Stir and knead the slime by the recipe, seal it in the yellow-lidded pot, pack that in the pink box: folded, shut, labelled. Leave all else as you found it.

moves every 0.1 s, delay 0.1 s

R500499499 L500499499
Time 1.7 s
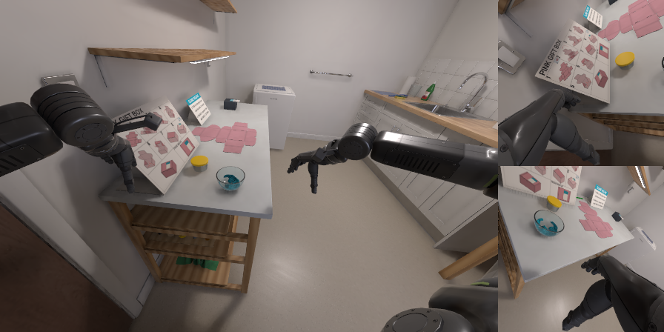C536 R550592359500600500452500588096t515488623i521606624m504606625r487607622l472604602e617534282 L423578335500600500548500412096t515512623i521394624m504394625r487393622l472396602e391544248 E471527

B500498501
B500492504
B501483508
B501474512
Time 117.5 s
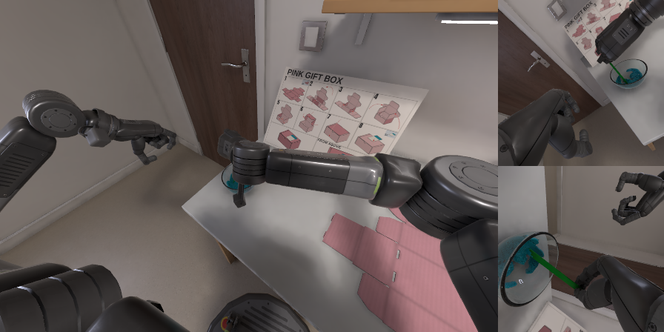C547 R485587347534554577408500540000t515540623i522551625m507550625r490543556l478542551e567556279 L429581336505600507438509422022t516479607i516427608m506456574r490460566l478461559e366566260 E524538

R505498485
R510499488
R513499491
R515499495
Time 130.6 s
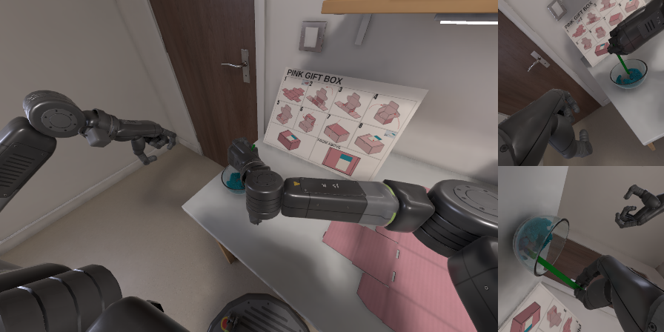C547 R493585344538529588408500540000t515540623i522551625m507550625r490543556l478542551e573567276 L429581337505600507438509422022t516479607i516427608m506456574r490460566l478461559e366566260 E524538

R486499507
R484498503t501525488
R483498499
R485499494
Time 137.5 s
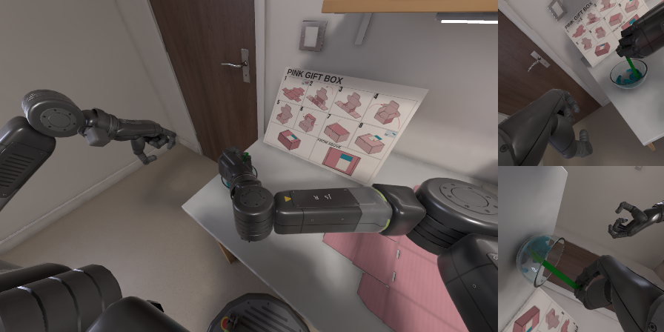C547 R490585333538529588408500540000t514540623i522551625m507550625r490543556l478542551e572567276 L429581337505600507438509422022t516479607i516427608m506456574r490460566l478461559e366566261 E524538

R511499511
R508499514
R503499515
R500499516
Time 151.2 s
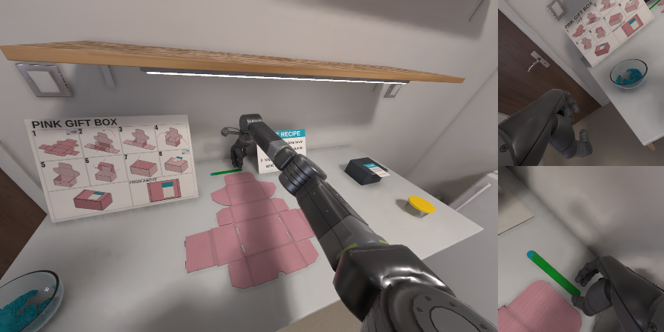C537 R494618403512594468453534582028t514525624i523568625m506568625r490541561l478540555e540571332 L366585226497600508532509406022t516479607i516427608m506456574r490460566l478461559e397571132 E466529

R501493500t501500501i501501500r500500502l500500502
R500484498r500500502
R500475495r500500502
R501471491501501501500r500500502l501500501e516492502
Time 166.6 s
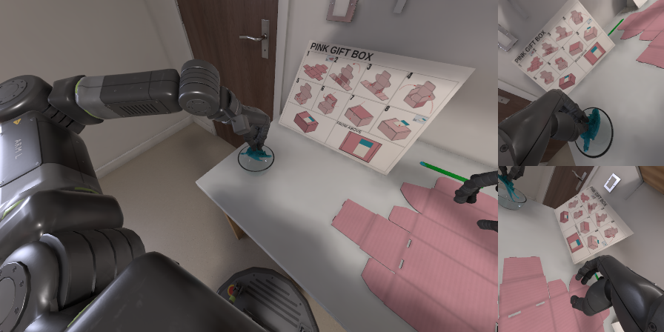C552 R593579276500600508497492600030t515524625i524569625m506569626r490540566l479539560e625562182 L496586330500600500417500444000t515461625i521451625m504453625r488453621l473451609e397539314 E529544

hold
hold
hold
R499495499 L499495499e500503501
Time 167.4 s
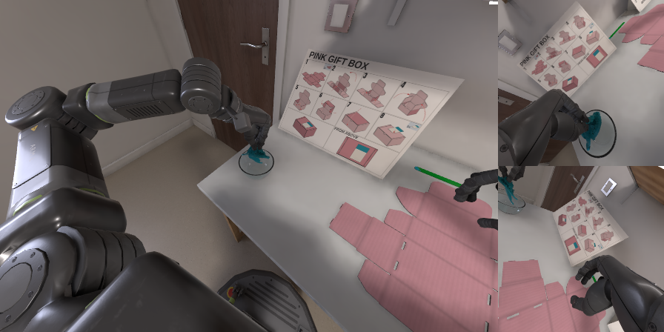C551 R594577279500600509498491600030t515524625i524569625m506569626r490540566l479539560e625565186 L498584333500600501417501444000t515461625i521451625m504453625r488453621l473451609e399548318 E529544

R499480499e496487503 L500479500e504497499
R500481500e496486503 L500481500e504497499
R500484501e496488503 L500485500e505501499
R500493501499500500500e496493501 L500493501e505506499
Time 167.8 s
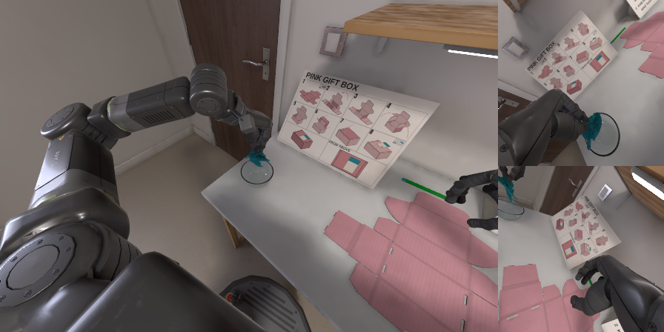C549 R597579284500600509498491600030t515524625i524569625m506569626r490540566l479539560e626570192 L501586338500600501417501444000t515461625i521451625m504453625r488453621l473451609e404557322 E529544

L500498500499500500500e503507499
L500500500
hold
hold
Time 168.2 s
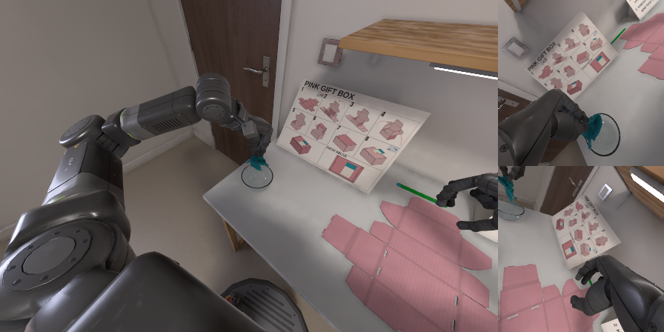C548 R598582285500600508498492600030t515524625i524569625m506569626r490540566l479539560e626572193 L502589339500600500417500444000t515461625i521451625m504453625r488453621l473451609e405562323 E529544

hold
hold
B500498500
B498494499
B495488497
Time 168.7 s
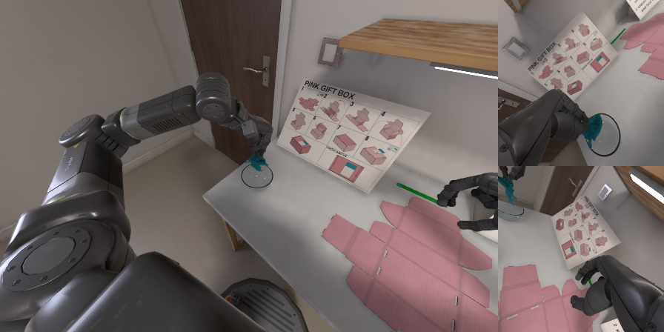C548 R598582285500600508498492600030t515524625i524569625m506569626r490540566l479539560e627572192 L502589339500600500417500444000t515461625i521451625m504453625r488453621l473451609e406561322 E529544

B493481495
B491473493
B488467492
B486461490
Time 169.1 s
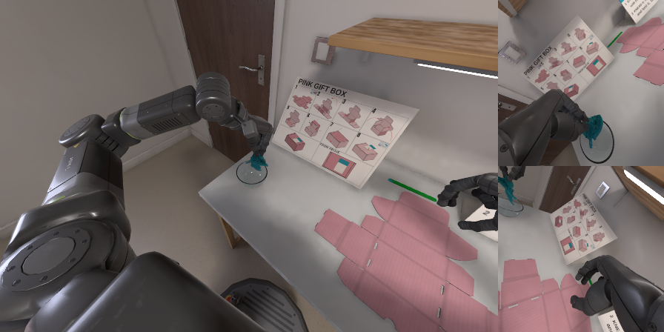C549 R598582284500600508498492600030t515524625i524569625m506569626r490540566l479539560e627572192 L502589339501600500417500444000t515461625i521451625m504453625r488453621l473451609e406561322 E529544

B484455489
B483451488
B481446487
B479441485
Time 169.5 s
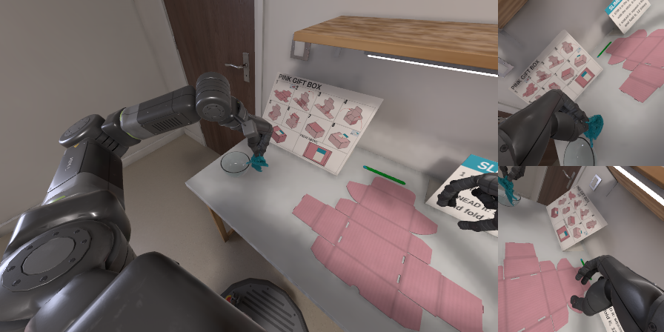C548 R598582285500600508498492600030t515524625i524569625m506569626r490540566l479539560e628572189 L502589339500600500417500444000t515461625i521451625m504453625r488453621l473451609e408561321 E529544

B477437485
L501498497 B477435484
B476433483
B475432483
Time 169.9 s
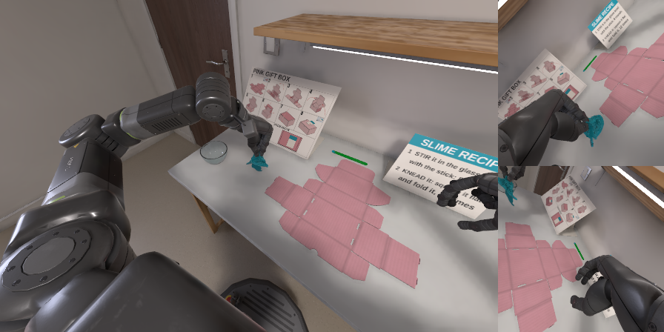C548 R598582285500600508498492600030t515524625i524569625m506569626r490540566l479539560e628572189 L501589339500600500417500444000t515461625i521451625m504453625r488453621l473451609e408561321 E529544

B474430483
B475429483
B475429482
B475430483
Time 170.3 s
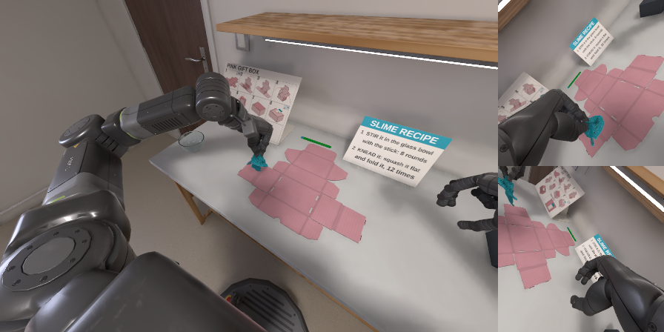C548 R598582285500600508498492600030t515524625i524569625m506569626r490540566l479539560e629572189 L502589339500600500417500444000t515461625i521451625m504453625r488453621l473451609e409561321 E529544

B475432483
B476434484
B477437484
B479441485
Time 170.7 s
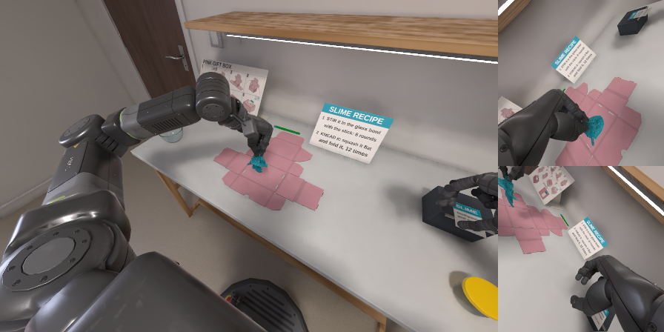C548 R597582285500600509498491600030t515524625i524569625m506569626r490540566l479539560e628572190 L501589339500600500417500444000t515461625i521451625m504453625r488453621l473451609e407561321 E529544

B480445486
B482449488
B484455489
B486460490
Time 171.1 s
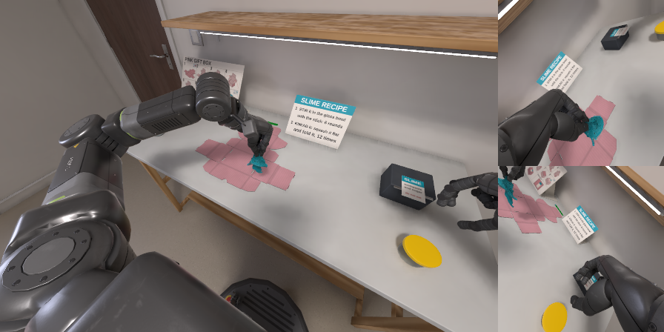C548 R597582285500600509498491600030t515524625i524569625m506569626r490540566l479539560e627572191 L501589339500600500417500444000t514461625i521451625m504453625r488453621l473451609e407562322 E529544

B488466491
B490471493
B493479495
R499499501 B495485497
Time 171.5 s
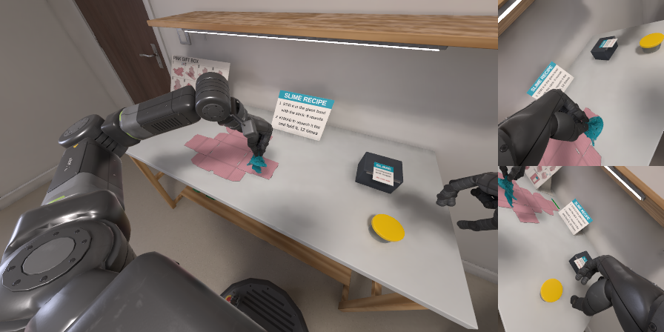C548 R597582285500600509498491600030t515524625i524569625m506569626r490540566l479539560e626572193 L501589339500600500417500444000t514461625i521451625m504453625r488453621l473451609e405562323 E529544

B497492498
hold
hold
hold
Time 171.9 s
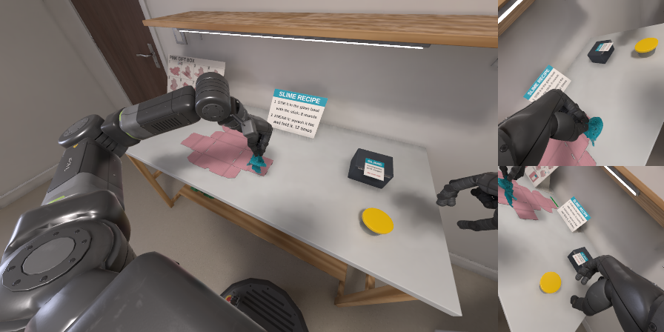C548 R597582285500600509498491600030t515524625i524569625m506569626r490540566l479539560e626572193 L501589339500600500417500444000t514461625i521451625m504453625r488453621l473451609e404561323 E529544

hold
hold
hold
E498501
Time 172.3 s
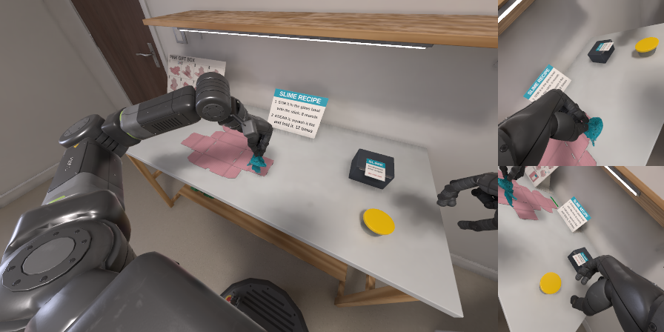C548 R598582285500600508498492600030t515524625i524569625m506569626r490540566l479539560e626572193 L501589339500600500417500444000t514461625i521451625m504453625r488453621l473451609e405561323 E529544

E484504
E457511
E430518
E417521
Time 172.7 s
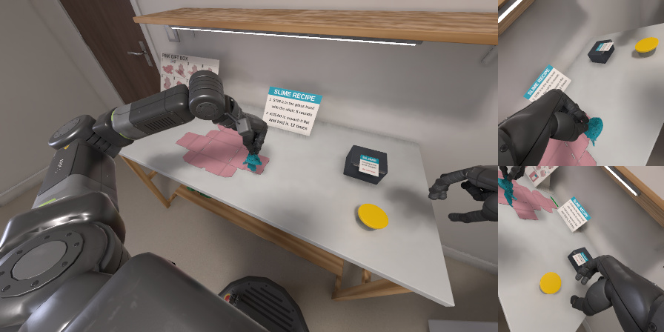C550 R592581294499600508489492599030t515524625i524569625m506569626r490540566l479539560e629571205 L491588339500600500423500437000t514461625i521451625m504453625r488453621l473451609e397561314 E524546

E428518
hold
hold
hold
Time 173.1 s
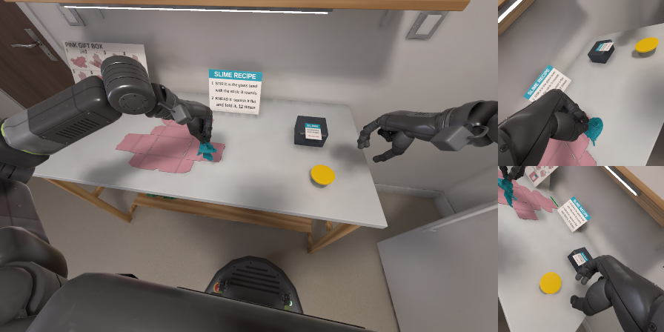C554 R570580318497600508462492592030t515524625i524569625m506569626r490540566l479539560e629569243 L460586334500600500443500418000t514461625i521451625m504453625r488453621l473451609e376559284 E508550

hold
hold
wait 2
R484517507504502502500 L518509501500503500500
R469536515508505503500 L537518503500506500500
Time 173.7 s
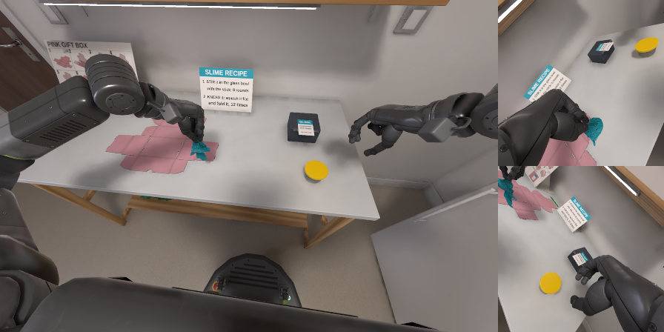C555 R568580320497600508461491592030t515524625i524569625m506569626r490540566l479539560e629571245 L459586334500600500444500417000t514461625i521451625m504453625r488453621l473451609e377560284 E507550

R461547519510506504500 L548524505500507500500
R464542518510506504500 L547523505500507500500
R476527510507504503500 L547522504500507500500
L547522503500508500500
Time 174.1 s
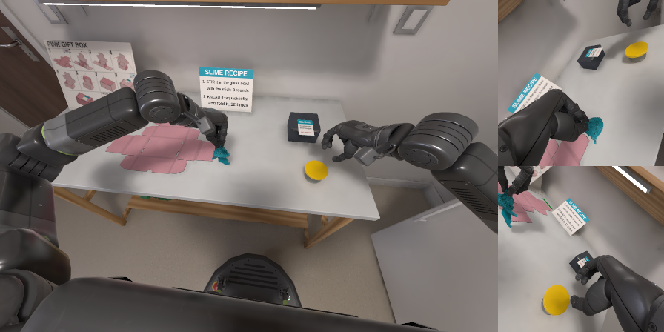C555 R553597327493597521469478592030t515524625i524569625m506569626r490540566l479539560e623584249 L478596336500600500436500423000t514461625i521451625m504453625r488453621l473451609e390567297 E507550

R498500499 L545523503501508500500e534513521
L541525502501507500500
L529528502501504500500
L519532501500503499500
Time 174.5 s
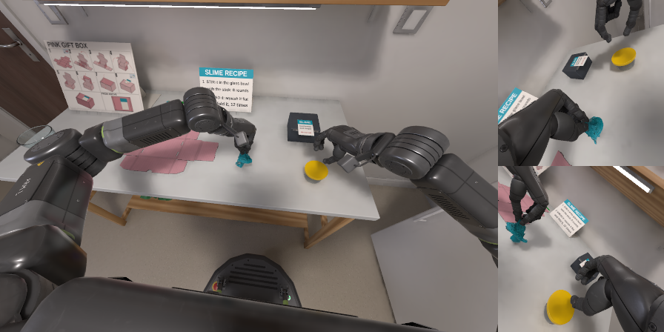C555 R552599328492597523470476592030t515524625i524569625m506569626r490540566l479539560e622585249 L496607337499600500428499431000t514461625i521451625m504453625r488453621l473451609e404573304 E507550

L508535500
L502536499
L499531498
L499525499
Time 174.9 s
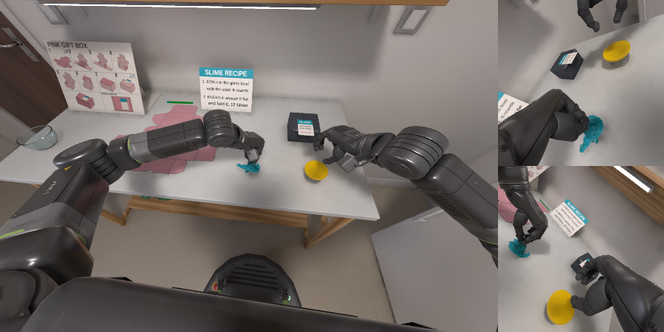C555 R552599328492597523470476592030t515524625i524569625m506569626r490540566l479539560e622585249 L500622338500600499427500432000t514461625i521451625m504453625r488453621l473451609e405581302 E507550

L499519500
L499514499
L499508499
L499503499
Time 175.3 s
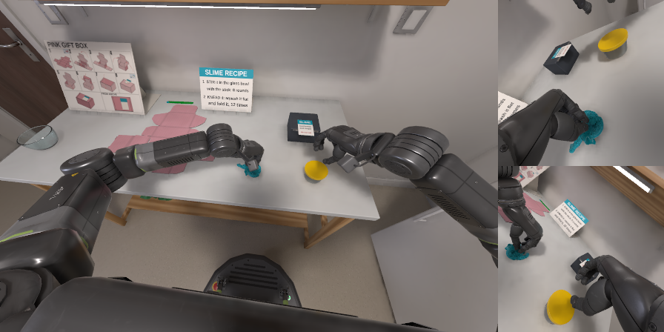C555 R552599328492597523470476592030t515524625i524569625m506569626r490540566l479539560e622585249 L500629338500600500427500432000t514461625i521451625m504453625r488453621l473451609e405584301 E507550

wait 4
R499499500
hold
hold
hold
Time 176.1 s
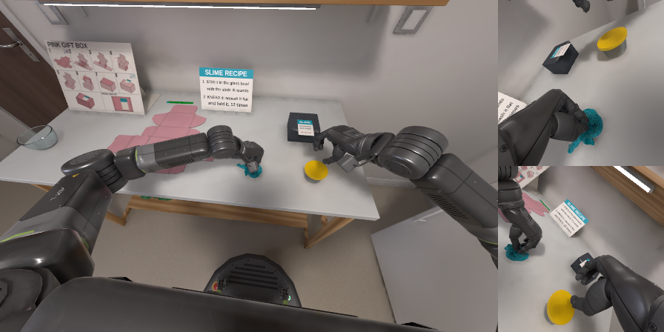C555 R552599328492597523470476592030t515524625i524569625m506569626r490540566l479539560e622585249 L500629338500600500427500432000t514461625i521451625m504453625r488453621l473451609e405584301 E507550

Rt504502500i500504501m500501500
R499499499t528515497i502524500m500512503r500499505l500500501
Rt547535485i503551490m500544501r498509535l500500514
Rt547552468i502561477m499562492r494551554l493522540
Rt522560457i500545477m498564479r493595533l483565537
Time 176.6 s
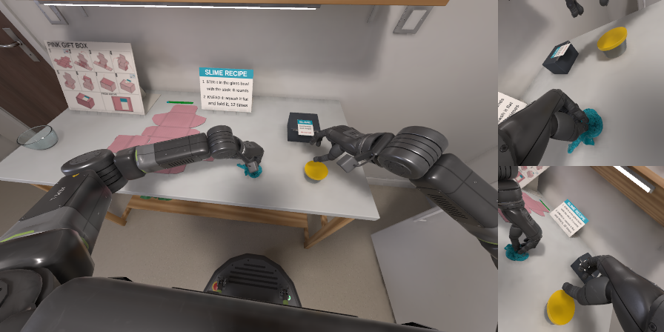C555 R552599328492597523470476592043t561554613i527616618m506608628r489548601l479539576e622585249 L500629338500600500427500432000t514461625i521451625m504453625r488453621l473451609e405584301 E507550

Rt496549461r494596498l481578514
Rt486529478i500509491r498559477l484559490
Rt491510493i500502498m500503497r499520484l495521489
Rt497501501i499485509m500491506r500501498l498505496
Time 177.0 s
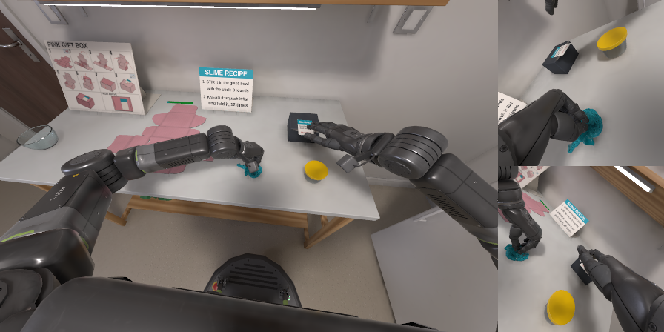C555 R552599328492597523470476592027t559602575i526639601m504647609r483643600l458616591e622585249 L500629338500600500427500432000t514461625i521451625m504453625r488453621l473451609e405584301 E507550

Rt503497502i498461512m500468512r501480512l501493504
Rt502496503i498450504m500449506r503454515l506475508
Rt503496503i498459495m500450496r504447505l509461503
Rt504496502i499480494m500470493r503458494l508462495
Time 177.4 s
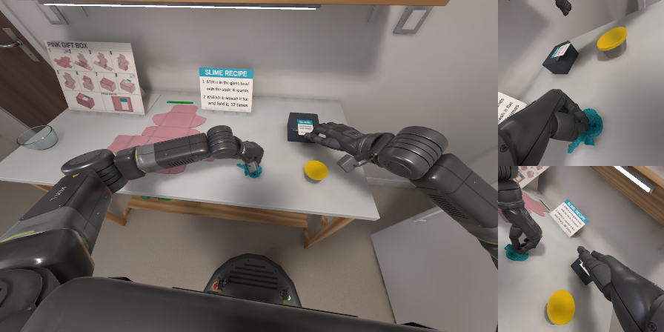C555 R552599328492597523470476592000t561598578i524589609m504597617r485601614l464592599e622585249 L500629338500600500427500432000t514461625i521451625m504453625r488453621l473451609e405584301 E507550

Rt504498500i499492497r501478492
Rt502498500i500497498m500496498l501491496
Rr500497499l501497499
Ri500486492m501484490r501485492l502488493 Lt504470486i498515493m501503497r499495502l498495501
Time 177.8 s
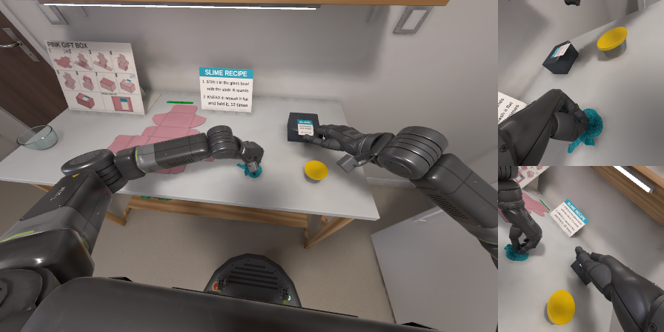C555 R552599328492597523470476592000t564596579i523581605m504585612r487579606l468569592e622585249 L500629338500600500427500432000t514461625i521451625m504453625r488453621l473451609e405584301 E507550

Rr501486492 Lt501500500i500487503m499479504r497475506l494478503
Ri499488492m500487492r501487492l501490493 Lt501538501i500460503m500454503r497454504l496455498
Ri499490491m500489490r500490490l501492492 Lt501552499i500447499m500444500r500449499l501456494
Ri500491491m500490490r500491490l501493491 Lt501557495i500450494m501454495l503471493
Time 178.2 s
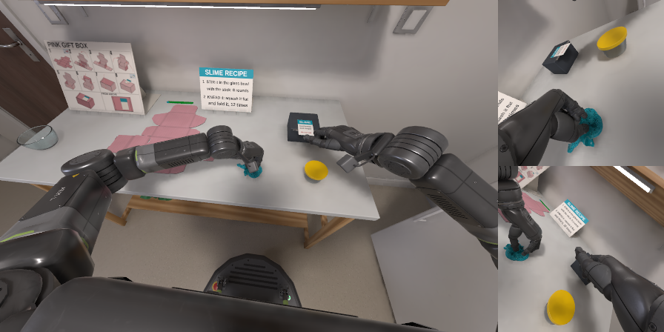C555 R552599328492597523470476592000t564595579i522565595m505567601r488562596l470556583e622585249 L500629338500600500427500432054t515484627i521417629m503413629r485411627l468412609e405584301 E507550

Ri500492490m500491489r500492489l501494491 Lt501543490m501480496r503484496l502487495
Ri500494490m500493489r501493489l500496491 Lt501527489i500492497r502494497l502493497
Ri500494490m500493489r500494489l500496491 Lt501513494i500502501m500501501l502495497
Ri500494490m500493488r500494489l500496491 Lt500507496r500498499
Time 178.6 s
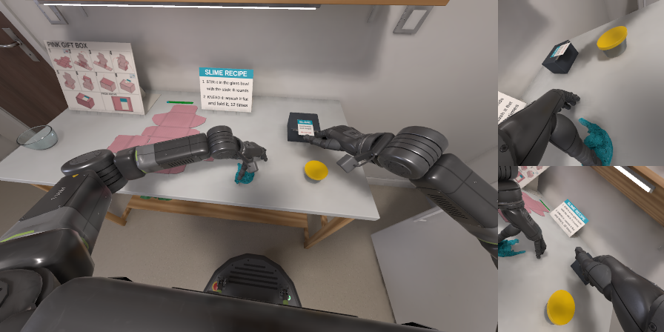C555 R552599328492597523470476592000t564595579i522556582m505556586r488552581l471549570e622585249 L500630338500600500427500432096t516526617i521392623m504393625r488394622l472398604e405584301 E507550

Ri500494489m500493488r500494488l500496491 Lt499490504
Ri500495489m500494488r500495488l500497491 Lt499486507
Ri500500501m500500501r500500501l500500501 Lt499487506
Rt500501500i500501500m500501500r500500501l500500501 Lt500492503
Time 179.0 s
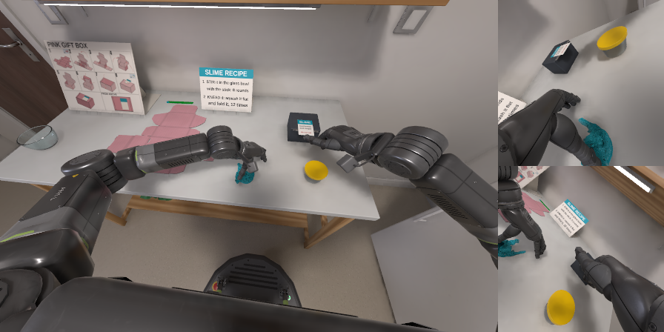C555 R552599328492597523470476592000t564595579i522549571m505549573r488546568l471545561e622585249 L500630338500600500427500432096t515515622i521394624m504393626r487393621l472398603e405584301 E507550

Rt498501500i500500499m500500499r500501500l501500500 Lt500496502
Rt496502500i500500499m500500499r500500499l500500499 Lt500496501
Rt494503499i500500498m500500498r500500499
Rt494503499i500500498m500500498r500500499l500500499
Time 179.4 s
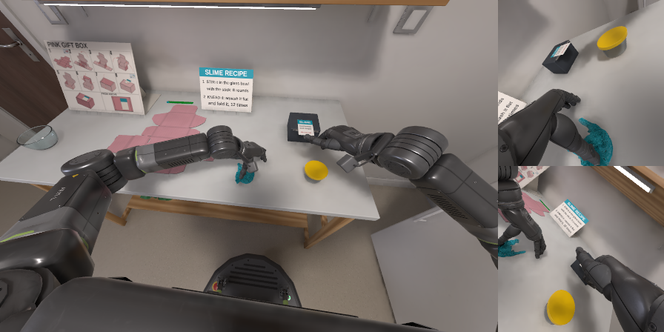C555 R552599328492597523470476592000t561597579i522550571m505550574r488547570l471545562e622585249 L500630338500600500427500432096t515512623i521394624m504393626r487393621l472397603e405584301 E507550

Rt495502499i500500498m500500498l500500499 Lt499500500
Ri500500497m500500497r500500498 Lt500501500
Rt498501499m500500497r500500498l500500499
Rt498501500i500500498r500500498 L498489499e498492503
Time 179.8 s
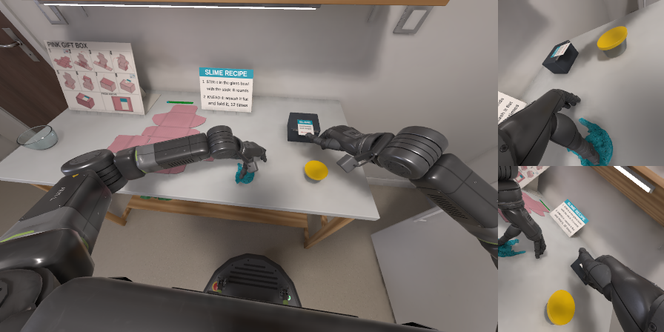C555 R552599328492597523470476592000t556599578i522550568m505550571r488547568l471545561e622585249 L500630338500600500427500432096t515511623i521394624m504393626r487393621l472397603e405584301 E507550

Ri500500498m500500497r500500498l500500499 L494470500e495482505
R487504502501500500500i500500498m500500497r500500498l500500499 L482462501501502500500
R466515506i500500498r500500498 L465472501500505500500
R449524510502500500500i500500498m500500497r500500498l500500499 L451485501500507500500
